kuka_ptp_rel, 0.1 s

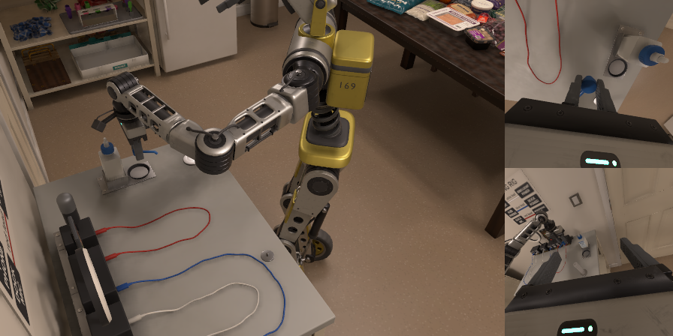R joints 69 65 -31 142 -100 58 44, 375 -103 405, 65 70 -30, 69 -71 -16, 110. L joints 81 61 -70 91 -94 102 68, 467 356 178, 0 0 -100, 63 -77 0, 26. Torso joints 473. Base. Camera -39 1227 1016, 15 -71 -68, -98 -21 0

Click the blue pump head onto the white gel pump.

L: PTP_REL {A1 1.27, A2 -3.95, A3 -0.13, A4 -5.33, A5 -1.01, A6 0.77, A7 2.68}
L: GRIP(0.0)
